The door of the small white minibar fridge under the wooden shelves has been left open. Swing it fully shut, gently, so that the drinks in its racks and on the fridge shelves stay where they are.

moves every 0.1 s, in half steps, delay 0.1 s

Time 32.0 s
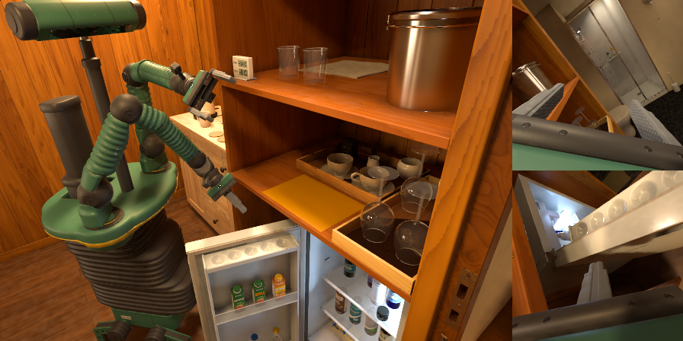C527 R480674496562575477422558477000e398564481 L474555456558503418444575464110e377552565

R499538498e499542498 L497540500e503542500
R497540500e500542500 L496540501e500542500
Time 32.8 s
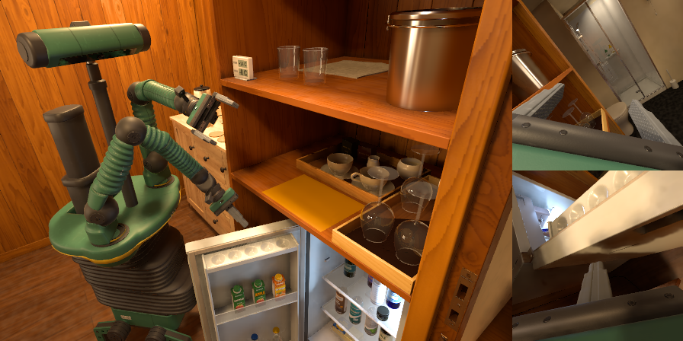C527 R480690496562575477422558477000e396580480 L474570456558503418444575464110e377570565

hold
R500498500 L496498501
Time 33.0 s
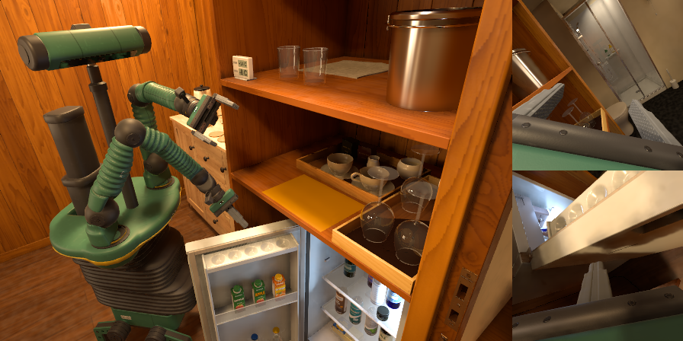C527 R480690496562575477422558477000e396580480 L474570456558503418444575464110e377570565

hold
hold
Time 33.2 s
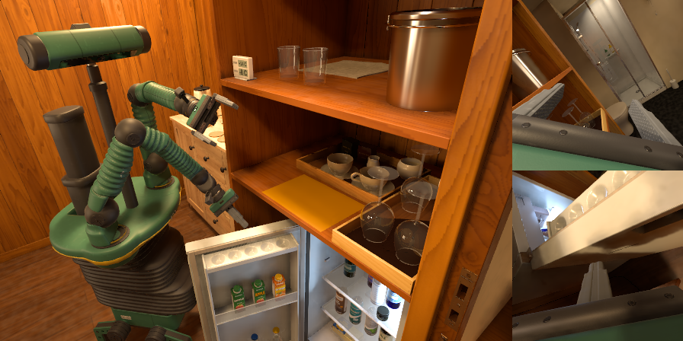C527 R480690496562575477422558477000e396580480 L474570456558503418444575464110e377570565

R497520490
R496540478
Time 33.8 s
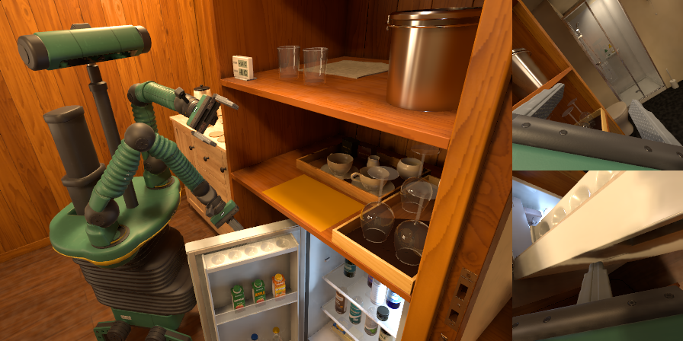C527 R480702490562575477422558477000e404585480 L474571456558503418444575464110e377570565

R500512473502498499500
R501506467503500498500
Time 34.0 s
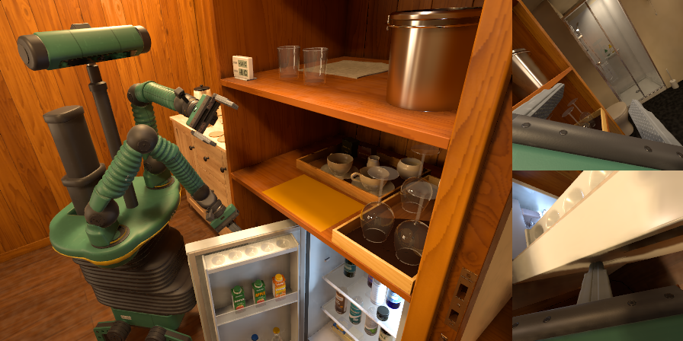C527 R480704487563575477422558477000e405586479 L474570457558503418444575464110e377570565

R505504462502500496500
R509500457502500496500
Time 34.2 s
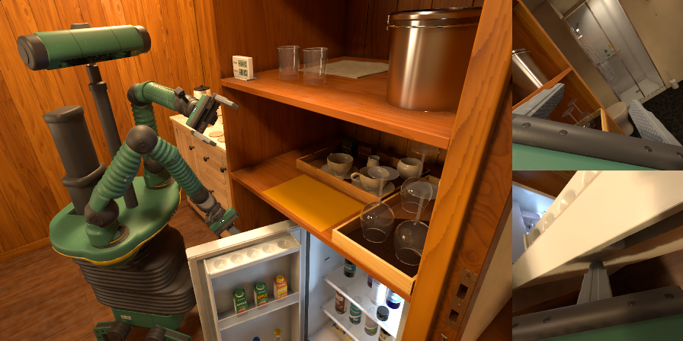C527 R480704483564574478423560478000e405586477 L474571456558503418444575464110e377570565

R512498447502500496500
R516496440502502496500
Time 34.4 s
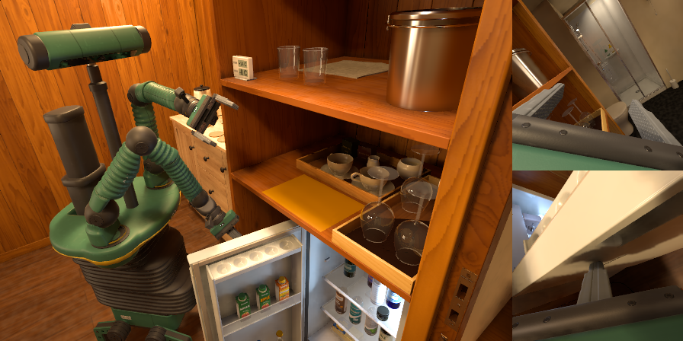C527 R482704478565573479424561478000e405586474 L474570457558503418444575464110e377570565

R518496436501502494500 L499498498
R523496436503502493500
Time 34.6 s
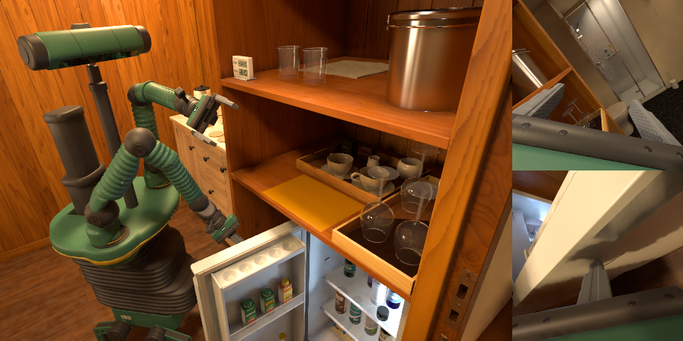C527 R484704472566572479425562479000e405586470 L474571456558503418444575464110e377570565

R529498437503502493500
R533498439503502493500
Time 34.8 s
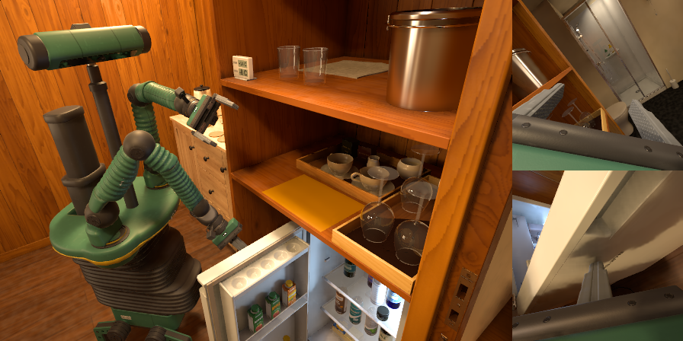C527 R487705465567571480426564480000e406587466 L474570456558503418444575464110e377570565

R537496442503502493500
R542496445503500493500
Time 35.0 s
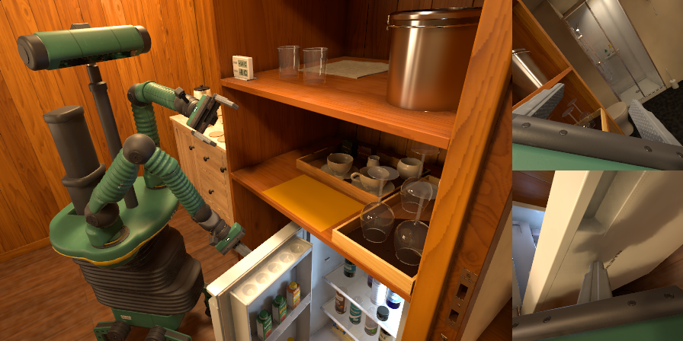C527 R491705459569570480428566481000e407588461 L474571456558503418444575464110e377570565

R546496447501500494500
R548496451501502494500
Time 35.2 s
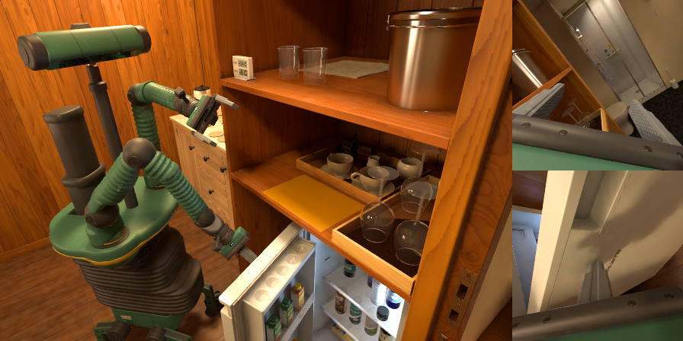C527 R496705453570569481429568481000e409590458 L474571456558503418444575464110e377570565

R551496454503502493500
R554496459503500493500
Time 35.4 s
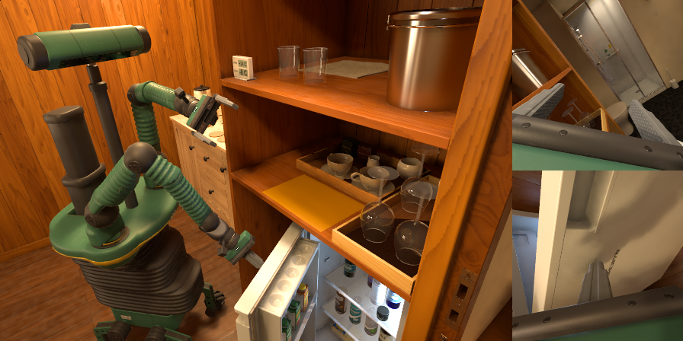C527 R501705448571567481430569482000e410593454 L474571456558503418444575464110e377570565

R559496462503500493500
R562496466503502493500
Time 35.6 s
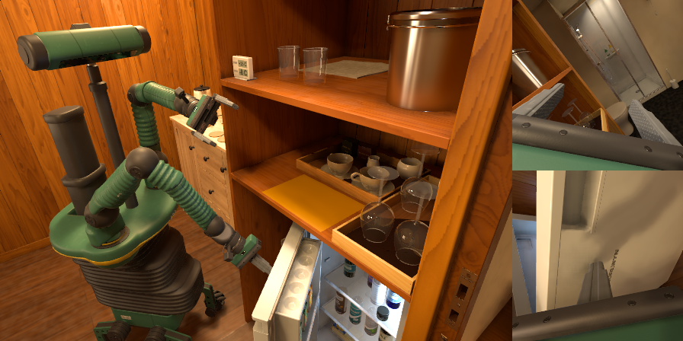C527 R508705444573566482431571483000e413596452 L474571456558503418444575464110e377570565

R563496472503502493500
R564494476503500493500
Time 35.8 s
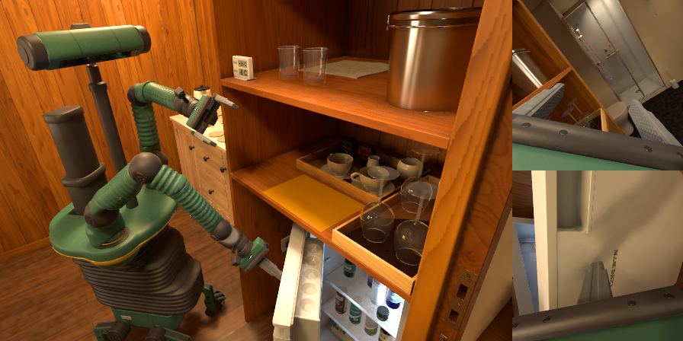C527 R515705441574565482433572485000e415599450 L474571456558504418444575464110e377570565

R563494482503500493500
R563496485503500493500
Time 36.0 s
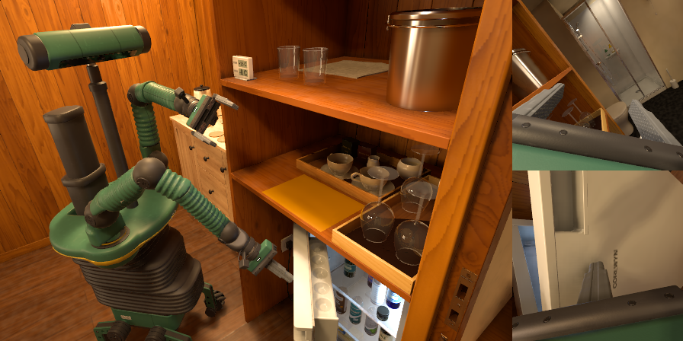C527 R522705438575564483434574485000e418603449 L474571456558503418444575464110e377570565

R559496490503500493500
R557496494503500493500
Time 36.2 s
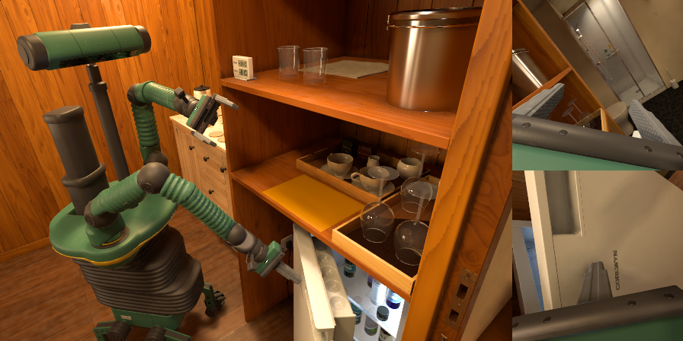C527 R528705437576562484436575486000e420607449 L474571456558503418444575464110e377570565

R553496499503500493500
R550494501501500494500
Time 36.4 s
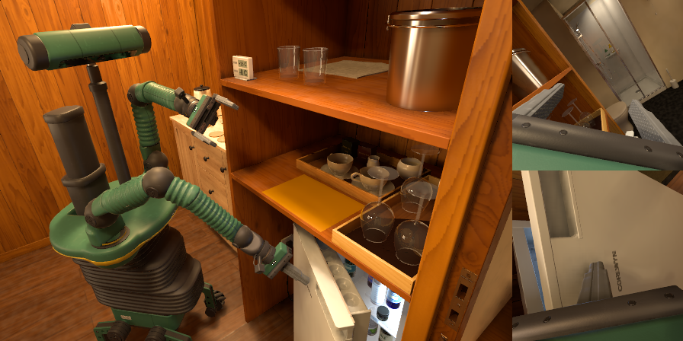C527 R534705436578561484437577487000e423611449 L474571456558504418444575464110e377570565

R547496503501500494500
R545496507501500494500
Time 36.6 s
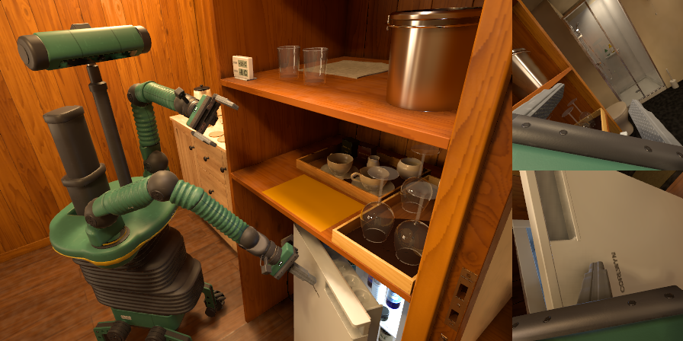C527 R540705436579560484438578487000e425614451 L474571456558504418444575464110e377570565

R540496508501500494500
R537494510502500496500
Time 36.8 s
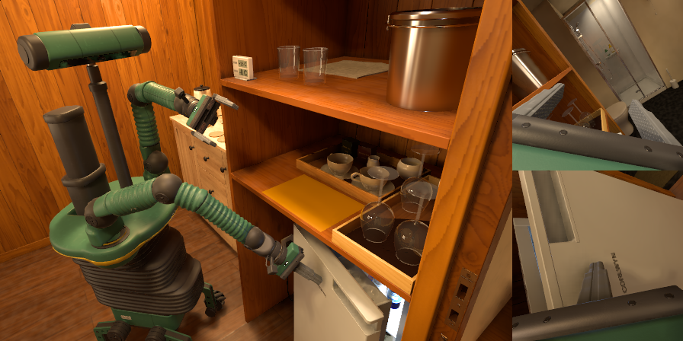C527 R544705437580558485440579488000e427618452 L474571456558504418444575464110e377570565

R533494508502500496500
R530494508
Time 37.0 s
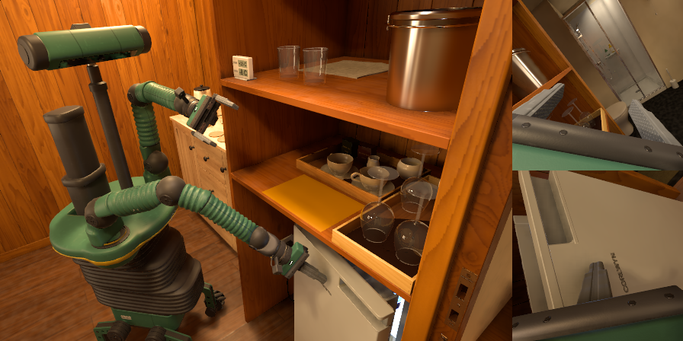C527 R548704438580558485441580488000e429621454 L474571456558504418444575464110e377570565

R526496509500502497500
R523498508500502497500
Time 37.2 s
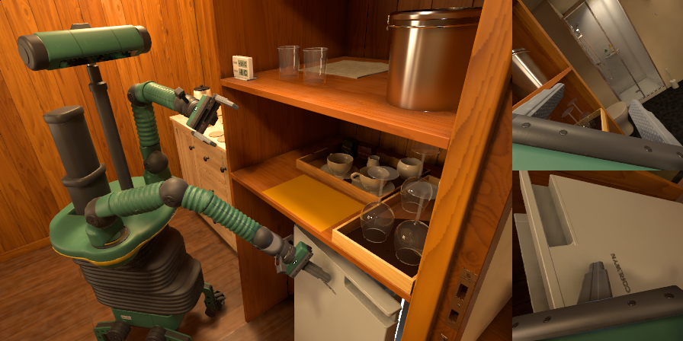C527 R551705438581557485441580489000e430623457 L474571456558504418444575464110e377570565

R520496508500500497500
R517496507500500497500
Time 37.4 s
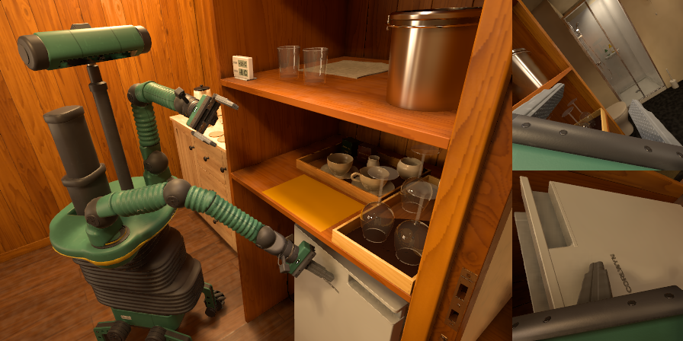C527 R554705439581557485442580489000e431626459 L474571456558504418444575464110e377570565

R512494506500500497500
R509496506
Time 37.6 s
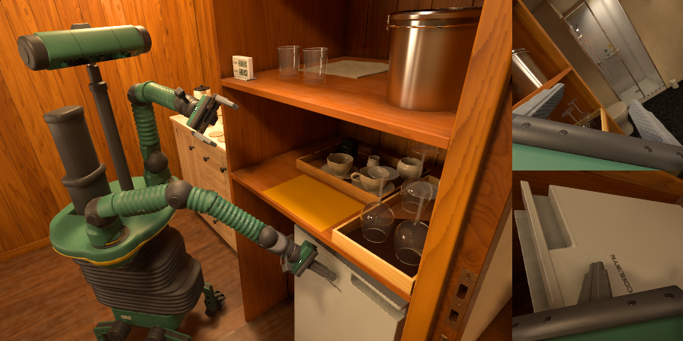C527 R555705440581556485442581490000e432627460 L474571456558504418444575464110e377570565

R508496504
R506496505
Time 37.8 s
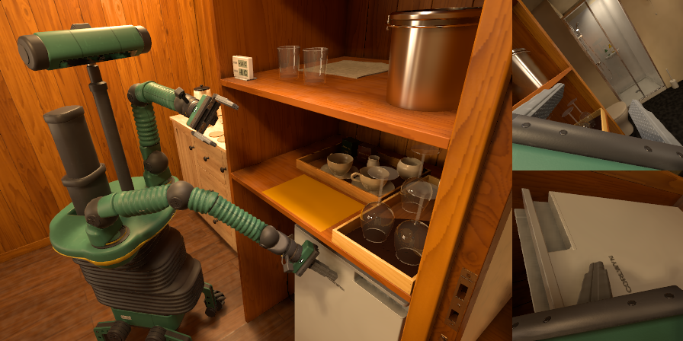C527 R556704440582556485442581490000e433628461 L474571456558503418444575464110e377570565

R502496503
hold
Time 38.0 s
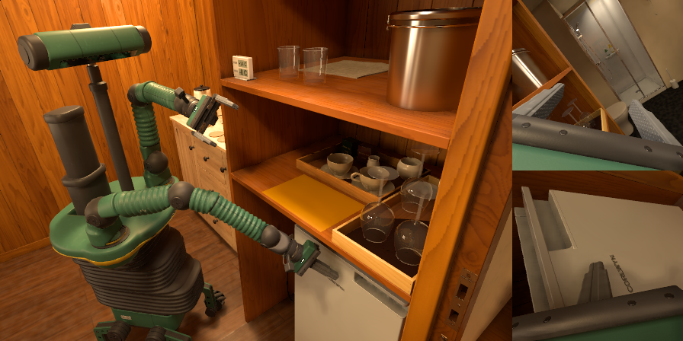C527 R557704440582556485442581490000e433629462 L474571456558503418444575464110e377570565

hold
hold
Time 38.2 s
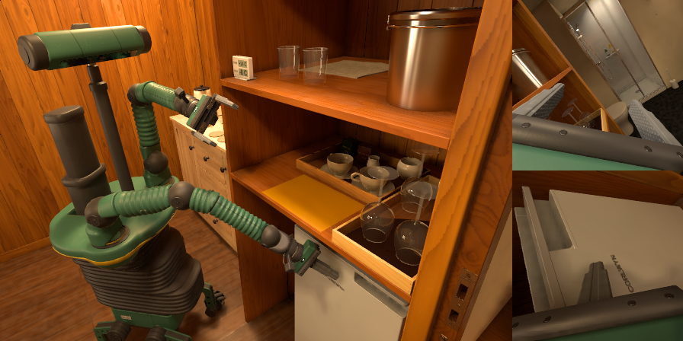C527 R557704440582556485442581490000e433629462 L474571456558503418444575464110e377570565

hold
hold
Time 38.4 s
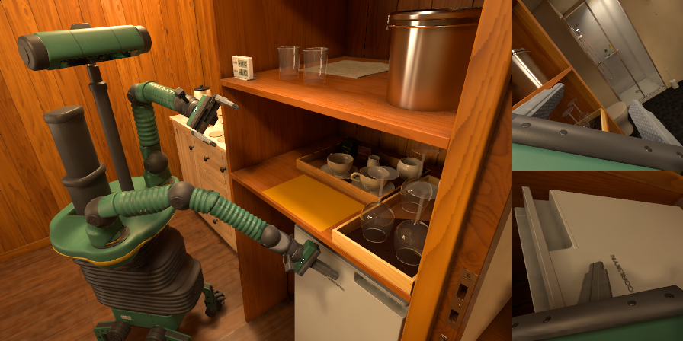C527 R557704440582556485442581490000e433629462 L474571456558503418444575464110e377570565

hold
hold
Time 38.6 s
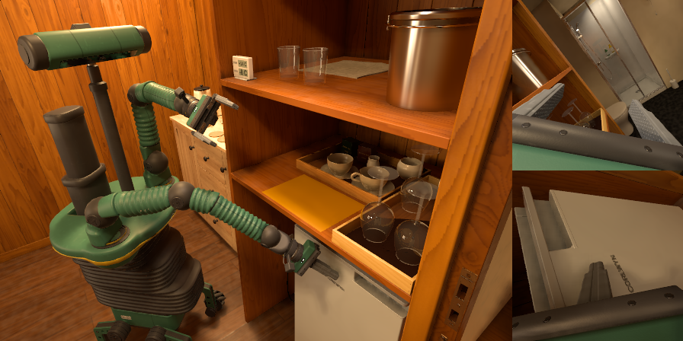C527 R557704440582556485442581490000e433629462 L474571456558503418444575464110e377570565

hold
hold
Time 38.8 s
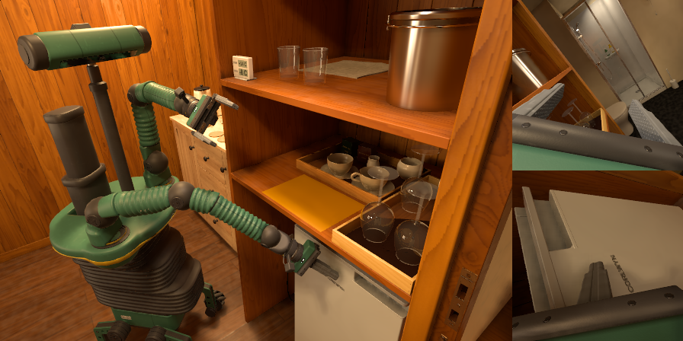C527 R557704440582556485442581490000e433629462 L474571456558503418444575464110e377570565

hold
hold
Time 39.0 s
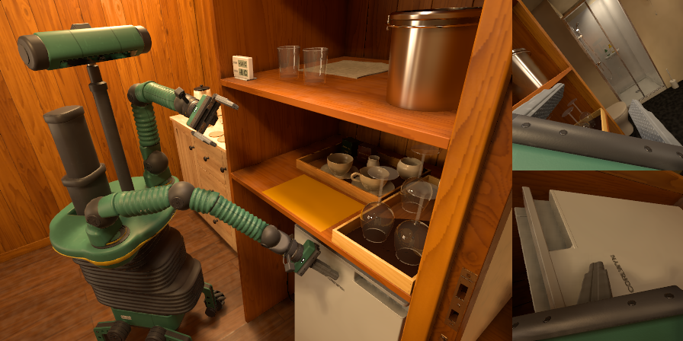C527 R557704440582556485442581490000e433629462 L474571456558503418444575464110e377570565

hold
hold
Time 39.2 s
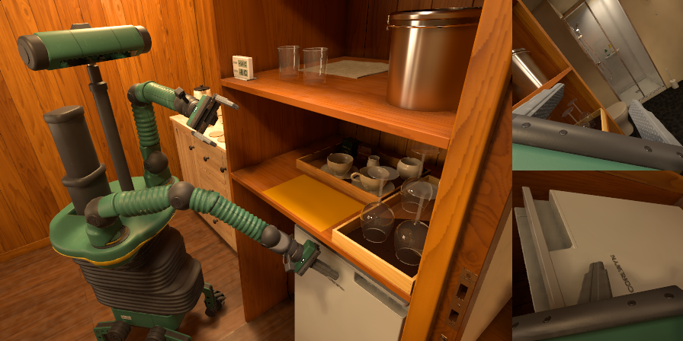C527 R557704440582556485442581490000e433629462 L474571456558503418444575464110e377570565

hold
hold
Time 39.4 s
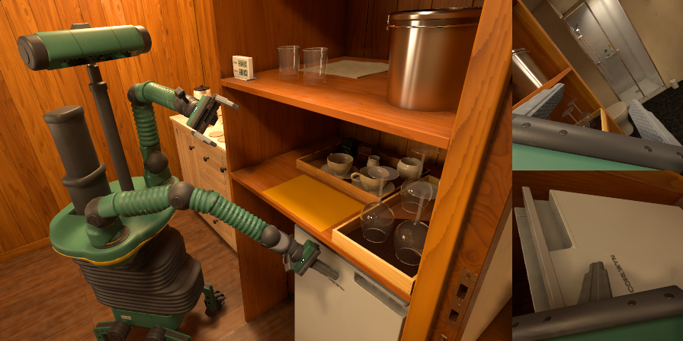C527 R557704440582556485442581490000e433629462 L474571456558503418444575464110e377570565

hold
hold
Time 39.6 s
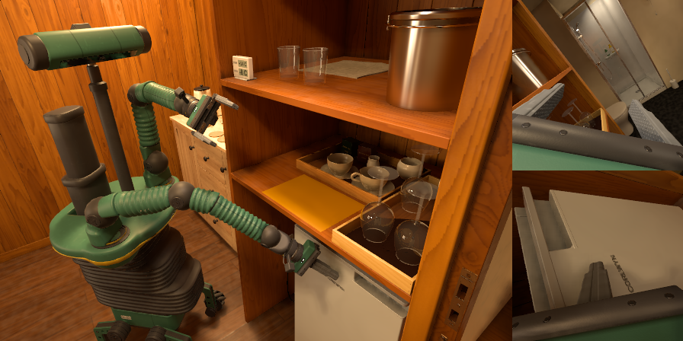C527 R557704440582556485442581490000e433629462 L474571456558503418444575464110e377570565

hold
hold
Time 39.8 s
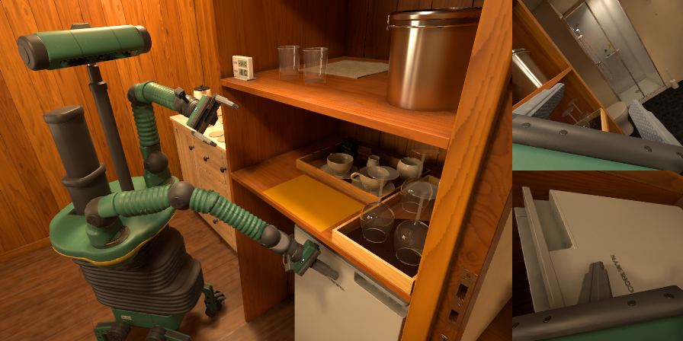C527 R557704440582556485442581490000e433629462 L474571456558503418444575464110e377570565

R485494486
R468490469502500499540
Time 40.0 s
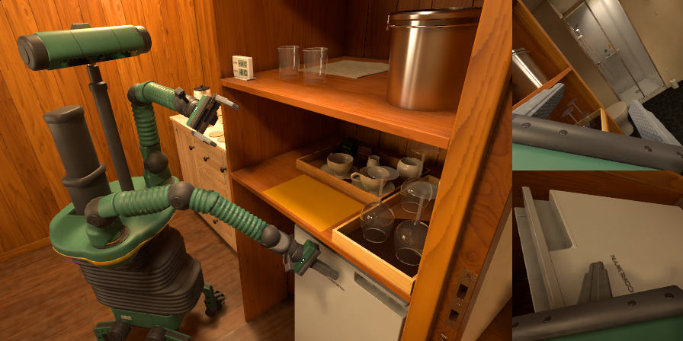C527 R556704439582556485442581490000e432628460 L474571456558503418444575464110e377570565

R449484450502500499540
R436480438500500500540
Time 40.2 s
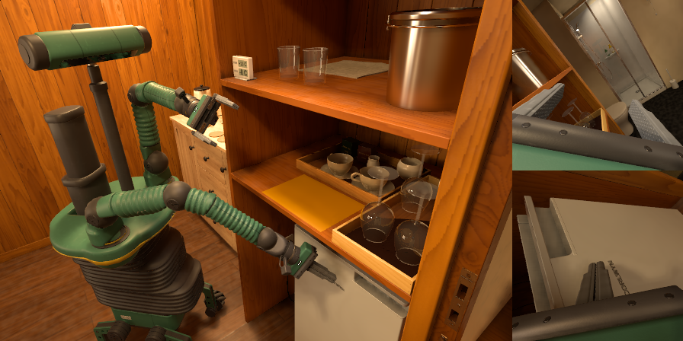C527 R551703434582556485443581490015e429623452 L474571456558503418444575464110e377570565

R428478431500500500540
R427476429500498500540
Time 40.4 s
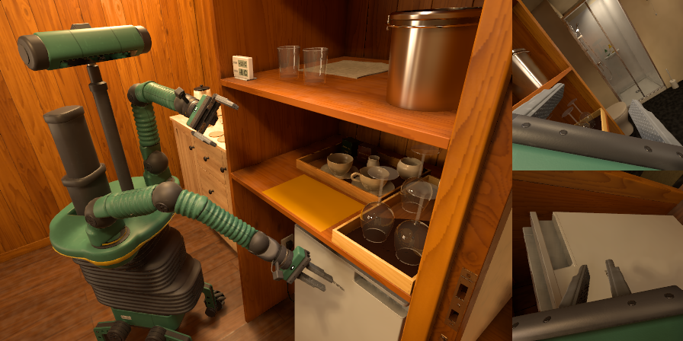C527 R544701427582556485443581490044e424618442 L474571456558503418444575464110e377570565

R431478431500498500540
R436480438500498500540
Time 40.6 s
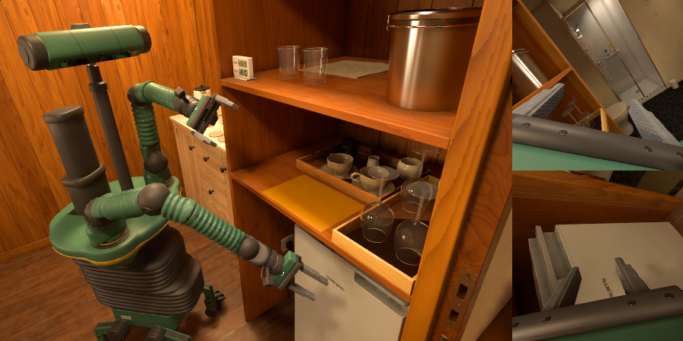C527 R536699419582555485443581490073e417615433 L474571456558503418444575464110e377570565

R452484453500500500537
R468490469
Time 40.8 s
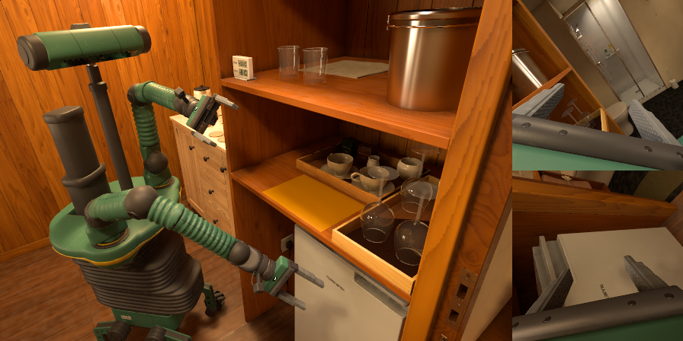C527 R531698414582555485443582490101e412613428 L474571456558503418444575464110e377570565

R482494486
hold
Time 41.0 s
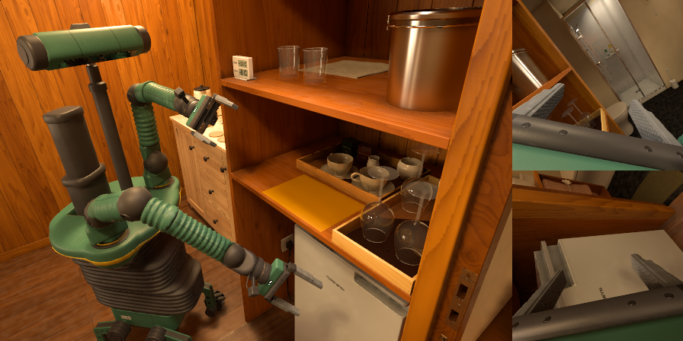C527 R529697412582555485443582490110e410612426 L474571456558504418444575464110e377570565

hold
hold
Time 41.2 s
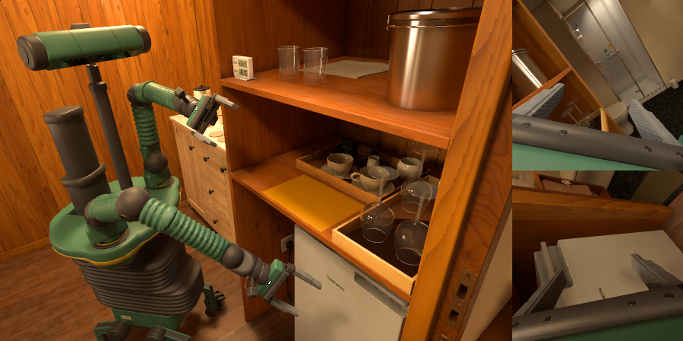C527 R529697412582555485443581490110e410612426 L474571456558504418444575464110e377570565

hold
hold
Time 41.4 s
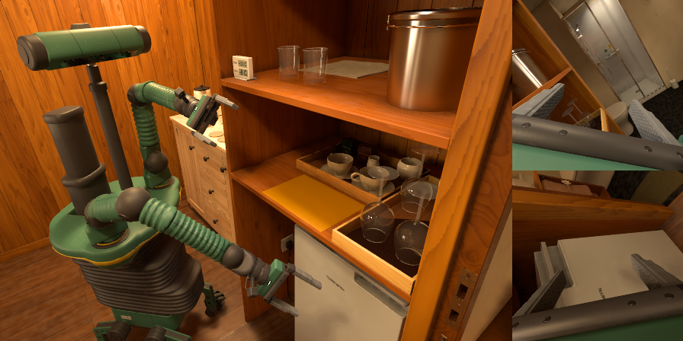C527 R529697412582555485443581490110e410612426 L474571456558504418444575464110e377570565

hold
hold
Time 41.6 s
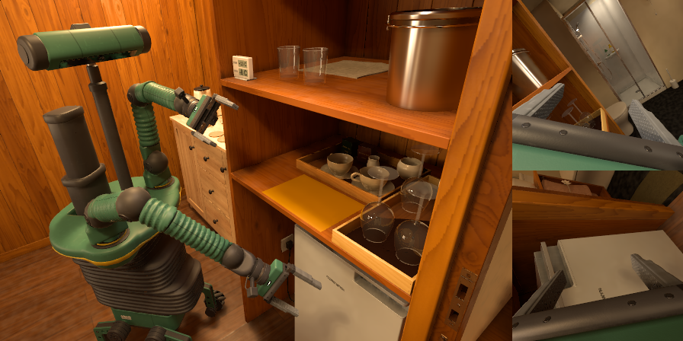C527 R529697412582556485443581490110e410612426 L474571456558504418444575464110e377570565

hold
hold
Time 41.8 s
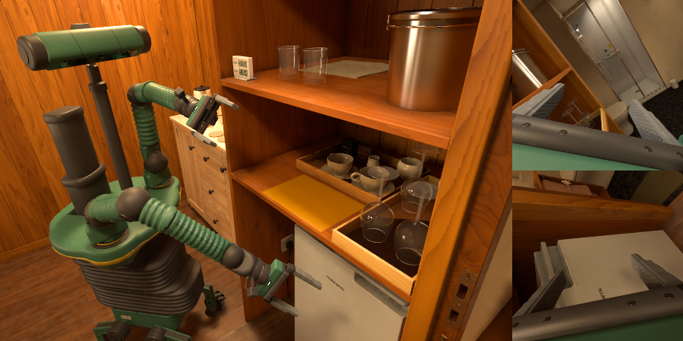C527 R529697412582556485443581490110e410612426 L474571456558504418444575464110e377570565

hold
hold
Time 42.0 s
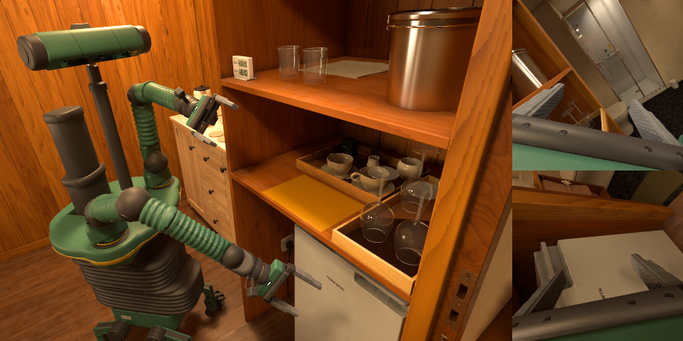C527 R529697412582556485443581490110e410612426 L474571456558504418444575464110e377570565

hold
hold
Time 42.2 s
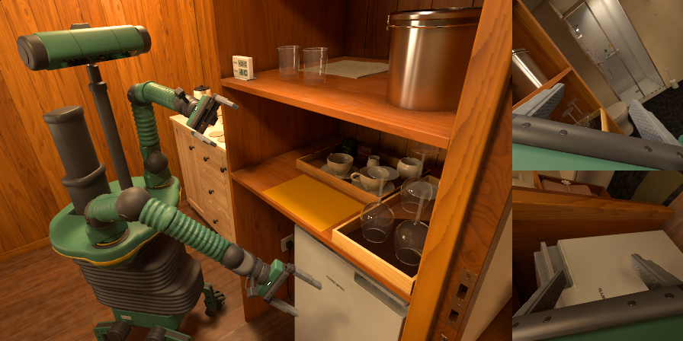C527 R529697412582556485443581490110e410612426 L474571456558504418444575464110e377570565

hold
hold
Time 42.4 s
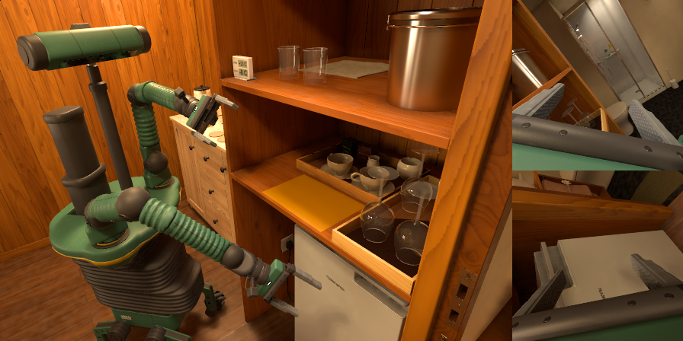C527 R529697412582556485443581490110e410612426 L474571456558504418444575464110e377570565

done
